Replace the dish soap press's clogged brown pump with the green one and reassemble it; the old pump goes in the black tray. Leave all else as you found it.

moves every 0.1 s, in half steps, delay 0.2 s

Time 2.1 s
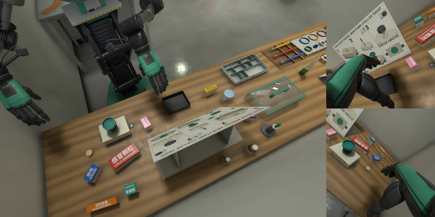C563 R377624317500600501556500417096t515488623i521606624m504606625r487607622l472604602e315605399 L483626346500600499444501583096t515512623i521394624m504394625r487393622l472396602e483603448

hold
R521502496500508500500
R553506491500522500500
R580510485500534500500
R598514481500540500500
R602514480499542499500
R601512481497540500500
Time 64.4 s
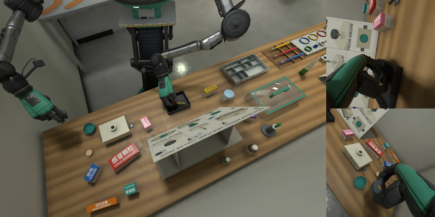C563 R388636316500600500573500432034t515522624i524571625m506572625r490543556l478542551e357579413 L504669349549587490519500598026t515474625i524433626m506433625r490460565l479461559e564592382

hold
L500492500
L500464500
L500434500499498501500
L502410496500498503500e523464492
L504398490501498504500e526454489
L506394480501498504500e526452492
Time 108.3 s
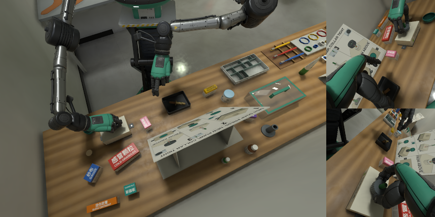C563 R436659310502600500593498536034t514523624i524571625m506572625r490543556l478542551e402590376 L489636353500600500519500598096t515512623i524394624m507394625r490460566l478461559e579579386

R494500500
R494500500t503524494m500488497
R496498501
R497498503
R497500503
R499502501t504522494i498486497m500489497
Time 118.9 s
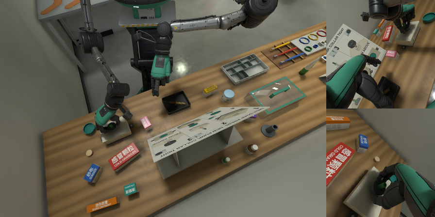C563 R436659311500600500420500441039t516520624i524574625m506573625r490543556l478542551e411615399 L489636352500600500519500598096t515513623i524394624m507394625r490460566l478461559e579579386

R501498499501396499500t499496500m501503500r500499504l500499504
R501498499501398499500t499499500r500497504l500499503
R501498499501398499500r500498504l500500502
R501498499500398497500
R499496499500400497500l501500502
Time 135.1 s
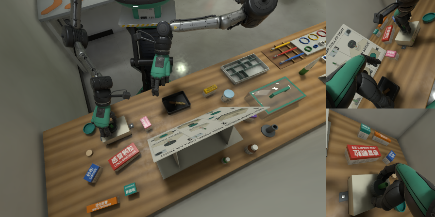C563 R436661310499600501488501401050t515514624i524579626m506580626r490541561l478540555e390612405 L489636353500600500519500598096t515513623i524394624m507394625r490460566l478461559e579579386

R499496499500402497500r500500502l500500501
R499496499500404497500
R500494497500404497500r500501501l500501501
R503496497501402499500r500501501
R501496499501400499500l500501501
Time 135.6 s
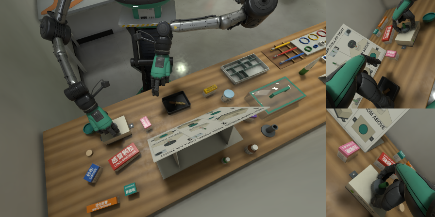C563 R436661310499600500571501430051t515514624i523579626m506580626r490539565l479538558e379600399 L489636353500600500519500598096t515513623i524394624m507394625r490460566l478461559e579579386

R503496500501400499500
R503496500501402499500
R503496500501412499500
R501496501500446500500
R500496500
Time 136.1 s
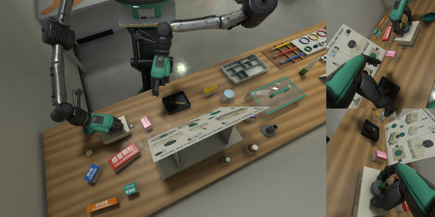C563 R436660310500600500599500513051t515514624i523579626m506580626r490540566l479539559e394594382 L489636353501600500519500598096t515513623i524394624m507394625r490460566l478461559e579579386

hold
R499500501501500501500
hold
hold
hold
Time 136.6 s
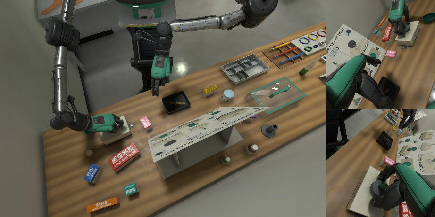C563 R436660310500600500593500536051t515514624i523579626m506580626r490540566l479539559e402590376 L489636353501600500519500598096t515513623i524394624m507394625r490460566l478461559e579579386

R500498500t500501500i500499500m500499500
R500498500t500506500i500494500m500493500
R500498500500502500500t500507500i500493500m500492500
Rt500509499i500496499m500496499r500500499
Rt500501500i500498500m500498500r499500500
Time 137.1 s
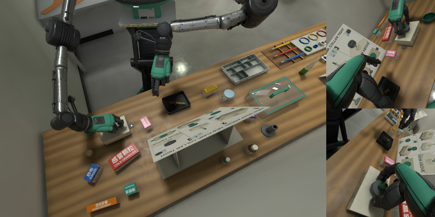C563 R437660310500600500593500536047t515516625i523577626m506577626r490540566l479539559e402590376 L489636353500600500519500598096t515513623i524394624m507394625r490460566l478461559e579579386

Rt500502500i500498500m500498500
R500500500500508500500t501515497i499491499m500492498r500500498l500500499
R500500500500544500500t502527492i499486496m499487495r500500497l501500497
R499502499497580500500t503532490i499484496m499485495e412536565
R497500500497596500500t503530490i498486496m499487495r500500497l501501497
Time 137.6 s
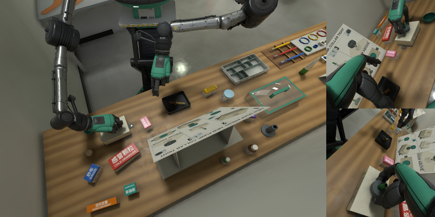C563 R437660310499600500596500529035t515521624i523571625m506571625r490540565l478539559e401590377 L489636352500600500519500598096t515513623i524394624m507394625r490460566l478461559e579579386

R499500501499600499500t503530490i498484496m500485495r500500497
R497502500499598499500t503528491i498485496m500486495l500500498
R499502499499594499500t503525493i498486497m500488496r500500497l500500498
R500502500497592500500t503522494i498487497m500489497l500500498e478520546
R500502500497592500500t503520495i498488498m500490497r500501497l500501498
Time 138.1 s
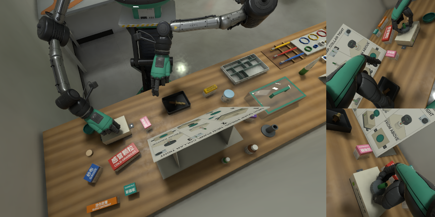C563 R436660310500600501584501445033t514523624i524571625m506570625r490540561l479540555e381598394 L489636353500600500519500598096t515513623i524394624m507394625r490460566l478461559e579579386

R500504500497594500500t503519496i499489498l500501498
R500504500499598501500t502518496i499490498m500491497r500501498
R500504500500600500500t502517496m500492498r500501499l500501499
R500504500499602501500t502516496i498491498
R500502500499602501500t503517496r500501499
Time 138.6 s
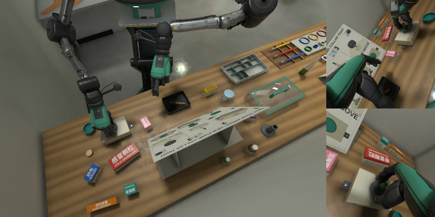C563 R436660310500600500512500401034t514522624i524571626m506570625r490541557l478541552e381605404 L489636353500600500519500598096t515513623i524394624m507394625r490460566l478461559e579579386

R500502500500604503500t503518496i499490498m499491497r500501499
R500502500501604501500t503521495i499489497m499490497e596516464
R500502500500602503500t503522494
R501500501500576503500r499501500
R501500501501536501500
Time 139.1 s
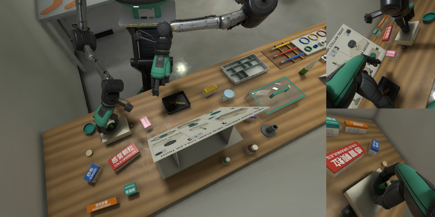C563 R436660310501600500427501431034t515521624i524571625m506570625r490542556l478542551e403615400 L489636353500600500519500598096t515513623i524394624m507394625r490460566l478461559e579579386

Rt504523494i498488497
hold
Rt503522495
R500502500t501510498i500494499m500495499
R500504500t499500500i501500500m500501500
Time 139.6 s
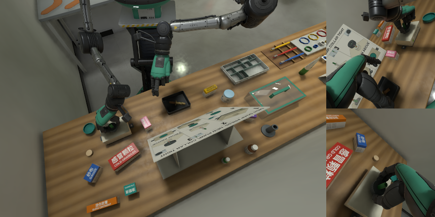C563 R436660311501600500413500451034t515522624i523571625m506570625r489543556l478542551e412614396 L489636353500600500519500598096t515513623i524394624m507394625r490460566l478461559e579579386

Rt500499500i500501500
R501504501500498500500t500499500i500502500m500502500
R500504500501472501500t500499500i500502500m500502500
R499502499501432501500t500497500i500503500m500503500
R499500499500408500500t500494500i500506500m500508500r500500503l500500502e409496535
R499500501501400499500i500505500m500506500r500498506l501498505
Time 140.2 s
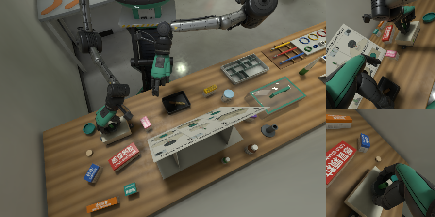C563 R436661310500600501421500439039t515519624i524574625m506573626r489543556l478542551e411615397 L489636352500600500519500598096t515513623i524394624m507394625r490460566l478461559e579579386

R499500501501398499500t500498500m501504500r500499503l500499503
R500500500501398499500r500498505l501498504
R500498497501398499500r500499505e424454504
R500496497500398497500l501499503
R497496500500402497500
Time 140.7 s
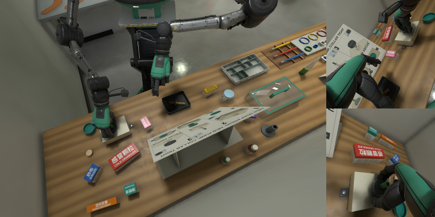C563 R436661310499600501501501400050t515514624i524579625m506580626r490541563l478540556e388610404 L489636353500600500519500598096t515513623i524394624m507394625r490460566l478461559e579579386

R497496500500406497500l500500502
R499496499500408497500
R500496497501408499500
R501496499501406499500
R503496497501404499500
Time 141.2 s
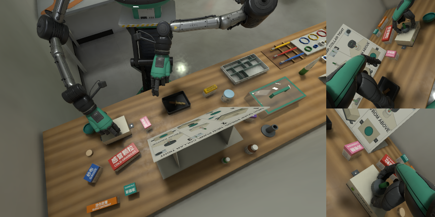C563 R436661310499600500578501437050t515514624i524579625m507580626r490541566l478539560e378599399 L489636353501600500519500598096t515513623i524394624m507394625r490460566l478461559e579579386

R501496499501402499500
R503496500500400500500
R503496500500410500500
R501498501500446500500
hold
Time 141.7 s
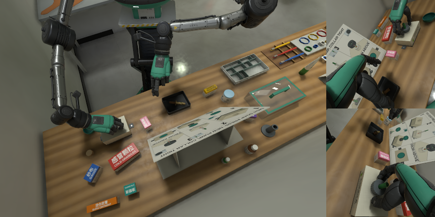C563 R437661310500600500598500521050t515514624i524579625m507580626r490541566l478539560e394593382 L489636352501600500519500598096t515513623i524394624m507394625r490460566l478461559e579579386

R497500503
hold
hold
Rt500503500i500497500m500496500
Rt500509500i500491500m500490500
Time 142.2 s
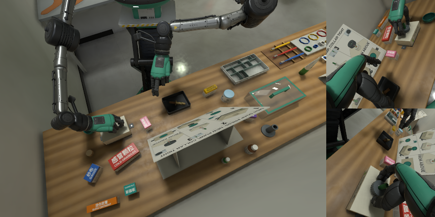C563 R437661310500600500593500536050t515514624i524579625m507580626r490541566l478539560e402590376 L489636353501600500519500598096t515513623i524394624m507394625r490460566l478461559e579579386

Rt500512500i500488500m500488500
R500500500500502500500t501504500i499498500m500498499
R500498500t501513498i499497499m500497498r500500498l501500498
Rt502525493i498491497m499491496r500500497
R500500500500502500500t503531490i499487496m499486495l501500497
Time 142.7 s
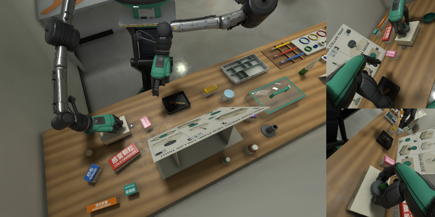C563 R437661310500600500594500535037t515520625i524572626m507572625r490541566l478539560e401590376 L489636353500600500519500598096t515513623i524394624m507394625r490460566l478461559e579579386

R503500500500508500500t503529490r500500497
R503500500500538500500t503531490i498483496m500483495r500500497l501500497
R501500499500568500500e424528554
R500500500499584499500t502532489i498484496r500501497l500501498
R499500499499586499500i498485496l500500498
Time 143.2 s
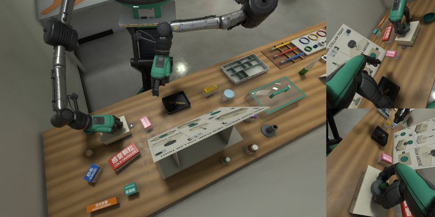C563 R436661310499600500599501516034t515522624i524571625m507571625r490540561l479539555e397592379 L489636353500600500519500598096t515513623i524394624m507394625r490460566l478461559e579579386

R499500499499574499500
R499500499499560499500t503532489m499484494r500501497l500501498
R500500497499554499500
R500502497500554500500t502525493i498489498m499488496
R499502499500552500500t502526492i498488497m499487495r500501499l500501499
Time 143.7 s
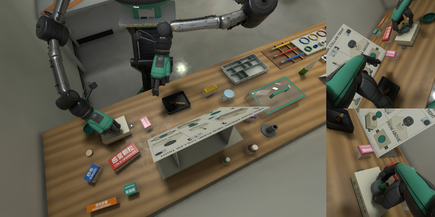C563 R436661310500600500588500452034t515522624i524570625m507571625r490542557l478540552e381597394 L489636353500600500519500598096t515513623i524394624m507394625r490460566l478461559e579579386

R497502497500552500500t503529491i498487497m499486495
R497502497500552500500t503532489i498485496m499484494
R499502499499552501500
R497502497499554501500e505514511
R497502497500554500500
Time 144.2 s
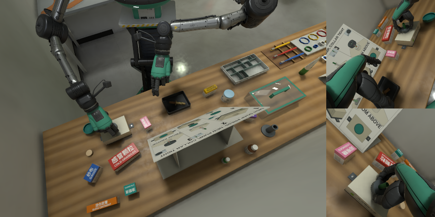C563 R436661310500600500555500417033t514522624i524570625m506571625r490543556l478542551e377599400 L489636353500600500519500598096t515513623i524394624m507394625r490460566l478461559e579579386

R496502496500554500500
R494502497500552500500
R492502497500540503500t511532489
R499500499500498500500
Rt514531490
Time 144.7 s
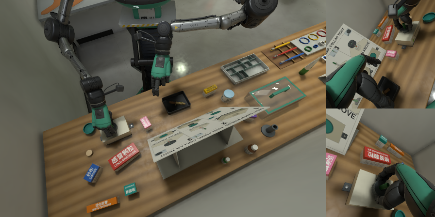C563 R437661310501600500513499401032t507523623i525568625m506572625r490543556l478542551e380604403 L489636353500600500519500598096t515513623i524394624m507394625r490460566l478461559e579579386

hold
hold
Rt513532489
Rt512529492i497488497m500486495
Rt506513498i498495499m500493498
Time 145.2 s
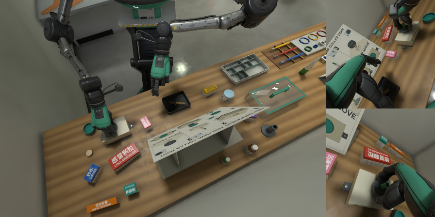C563 R437661310501600499517499402032t510523624i525569625m506571625r490543556l478542551e380604403 L489636353501600500519500598096t515513623i524394624m507394625r490460566l478461559e579579386

Rt499500500i500501500m500500501
Rt500499500i500501500m500501500
Rt500499500i500502500m500502500
Rt501499500i500502500m500502500
Rt501497500i500504500m500504500
Rt504491500i500509500m500509500r500499502l500499504
Rt505487500i499514500m500514500r500498506l500499503
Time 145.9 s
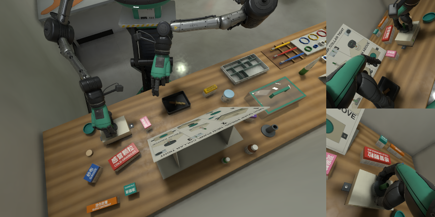C563 R437661310501600500517499401038t509519624i525571625m506573626r490543556l478542551e380604403 L489636353500600500519500598096t515513623i524394624m507394625r490460566l478461559e579579386

Rt504485500i499517500m501516500r500500505l501498506
Rt502485500i499517500m501517500r500499503l501500503
Rt501489500i500512500r500500502l500500503
Rt501494500i500506500m500505499r500500502l500500502
Rr500500502
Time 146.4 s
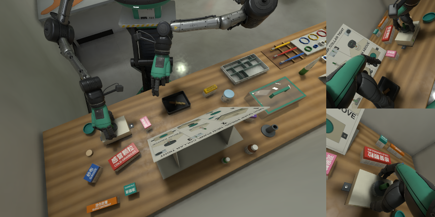C563 R437661310501600500517499401077t514501624i524593626m506594626r490541562l479540557e380604403 L489636353500600500519500598096t515513623i524394624m507394625r490460566l478461559e579579386

Rr500500502
Rl501500501
R500498500r500500502
R500474500r500499501l500499501
R500442500500502500500r500499501
R490418501
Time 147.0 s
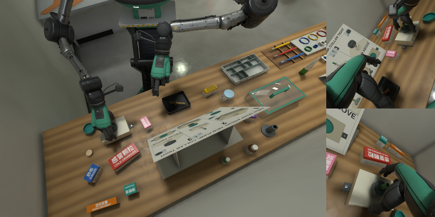C563 R437661310501600500517500401088t515495624i524599626m506599625r490541565l479540559e380604403 L489636353500600500519500598096t515513623i524394624m507394625r490460566l478461559e579579386

R476412504500504500500
R448446506501506501500
R419496508501506501500
R401530509501504501500
R398538509500506500500e457472539
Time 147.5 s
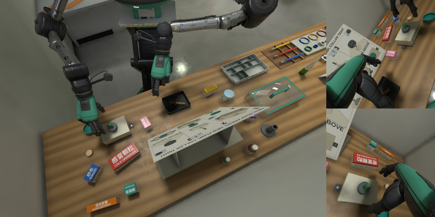C563 R429644311500600500513500401088t515495624i524599626m506599625r490540566l478539560e374598403 L489636353500600500519500598096t515513623i524394624m507394625r490460566l478461559e579579386

R404544509500506500500
R415548509500506500500
R439554506
R467556504501504501500
R489552503
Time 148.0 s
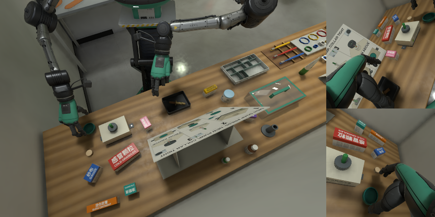C563 R404656313500600500508500400088t515495624i524599626m506599625r490540566l478539560e364593413 L489636353500600500519500598096t515513623i524394624m507394625r490460566l478461559e579579386

R497542500
R500526500
hold
hold
hold
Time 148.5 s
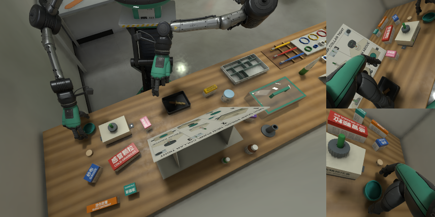C563 R401666313500600501507501400088t515495624i524599626m506599625r490540566l478539560e366596413 L489636352500600500519500598096t515513623i524394624m507394625r490460566l478461559e579579386

R501516501t500502500i500499500m500498500
R501534501t500505500i500494500m500494500
R501538501t500505500i500490500
R501528501t500505500i500496500m500494500
R500514503t500505500i500496500m500495500
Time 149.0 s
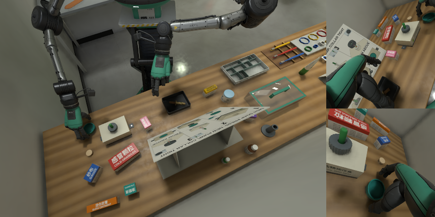C563 R401671314500600501507501400080t515499624i524594626m506595625r490540566l478539560e368597413 L489636353500600500519500598096t515513623i524394624m507394625r490460566l478461559e579579386

R501504501t500505500i500499500m500497500
Rt500515500i499492500m500493500r500500498l501501498
Rt500503500i500499500m500498500r499500500l501500500
Rt500500499i500499500m500498500r500500501
Rt500502500i500496500m500495500r500500501l500500501
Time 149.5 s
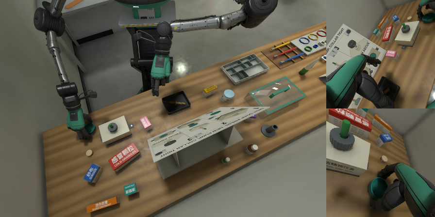C563 R402674314500600500507500400060t515511625i524586626m506586625r490540565l479539559e369599413 L489636353500600500519500598096t515513623i524394624m507394625r490460566l478461559e579579386

Ri500496500
Rt500505500i500496499m500495500
Rt500499500i500495500m500499500
Rt500499500i500495500m500501500
Rt500501500i500500501m500499500
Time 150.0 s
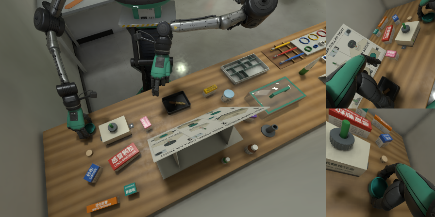C563 R402674314500600500507500400055t515512624i524582625m506582625r490540566l479539560e369599413 L489636353500600500519500598096t515513623i524394624m507394625r490460566l478461559e579579386

Rt501511500i500498500m500496500r500500499l500500499
Rt501519498i499494499m500492499r500500497l500500497
Rt501521497i499490499m500490498l501500497
Ri499490499r500500497
Rt501520497i499488499m500488498r500500497l501501497
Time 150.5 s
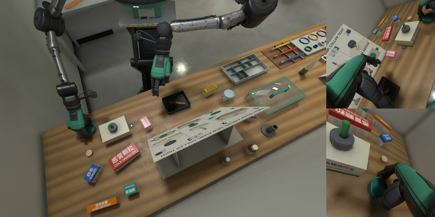C563 R402674314500600500507500400052t515514625i524581626m506581625r490540564l479539558e369599413 L489636353500600500519500598096t515513623i524394624m507394625r490460566l478461559e579579386

hold
Rm500489498r500500497l500500498
Rt501521496r500501497l500500498
R500496500
R500468500
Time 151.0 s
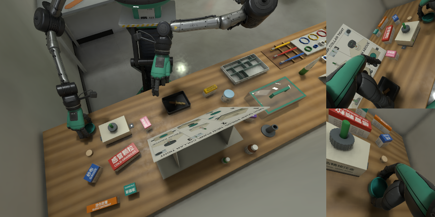C563 R402674314500600500507500400051t515514625i524580626m506580625r490540560l479540554e369599413 L489636353500600500519500598096t515513623i524394624m507394625r490460566l478461559e579579386

R507438499r500501498l500501498
R526420498
R547416494
R567422492r499501499l500501499
R579432490
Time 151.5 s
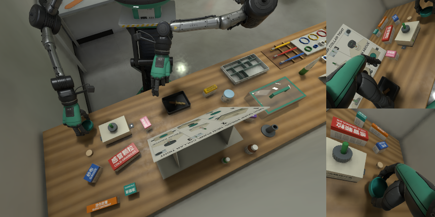C563 R405661313500600500507500400051t515514624i524580626m506580625r490541557l478541551e366596413 L489636353501600500519500598096t515513623i524394624m507394625r490460566l478461559e579579386

R582436490500500500500
R582436490e528506460
R581440492
R574450490
R554486493
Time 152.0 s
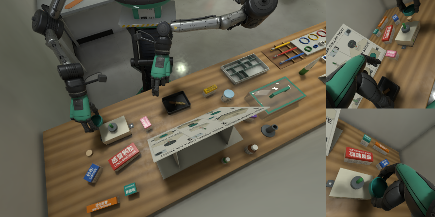C563 R426642311499600500507500400051t515514624i524580626m506580625r490542556l478542551e372597405 L489636353501600500519500598096t515513623i524394624m507394625r490460566l478461559e579579386

R533520496
R514538500
R503536500
R499520501499500499500
R499506501
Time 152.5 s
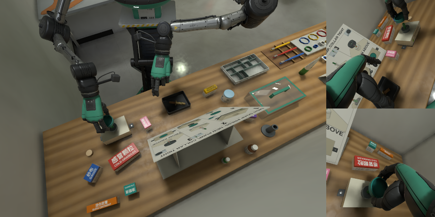C563 R436643310499600500507500400051t515514624i524580626m506580625r490542556l478542551e379600400 L489636352500600500519500598096t515513623i524394624m507394625r490460566l478461559e579579386

hold
hold
R501500501
R503502503
R503506503
R501508501
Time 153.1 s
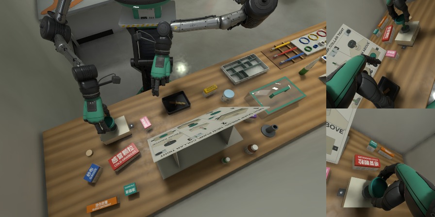C563 R436645310500600500507500400051t515514624i524580626m506580625r490542556l478542551e379601400 L489636353500600500519500598096t515513623i524394624m507394625r490460566l478461559e579579386

R500510500
R500512500
R500512500
R500510500
R500510500
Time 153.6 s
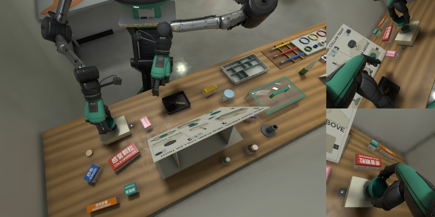C563 R436647310500600500507500400051t515514624i524580626m506580625r490542556l478542551e379602401 L489636353500600500519500598096t515513623i524394624m507394625r490460566l478461559e579579386

R500512500
R500510500
R501508501
R500498500
R500498500
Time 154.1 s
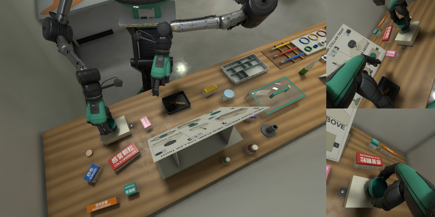C563 R436650310500600500507500400051t515514624i524580626m506580625r490542556l478542551e380603401 L489636353500600500519500598096t515513623i524394624m507394625r490460566l478461559e579579386

hold
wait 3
Rt501512499i499494499m500494499
Rt500501500i500499500m500499500
Rt500499500i500501500m500501500
Rt500499500i500502500m500502500
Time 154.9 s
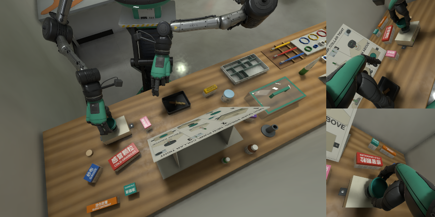C563 R437650310500600500507500400052t515513624i524580626m506580625r490542556l478542551e380602401 L489636353500600500519500598096t515513623i524394624m507394625r490460566l478461559e579579386

Rt500499500i500502500m500502500
Rt500498500i500503500m500503500
Rt500492500i500507500m500507500r500499502l500499501
Rt500488500i500512500m500512500r500498506l501498505
Rt500485500i500513500m500515500l500499504
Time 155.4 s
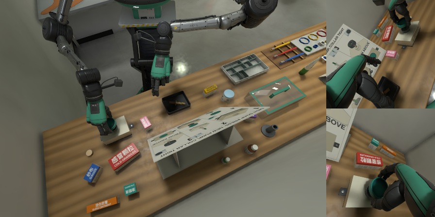C563 R437650310500600500507500400059t515510624i524584626m506584625r490542556l478542551e380603401 L489636353500600500519500598096t515513623i524394624m507394625r490460566l478461559e579579386

Rt501484499i500515499m500517500l501498504
Ri500511498r500500502l501498503
Rr500500502l501499503
Rr500500502
Rr500500502
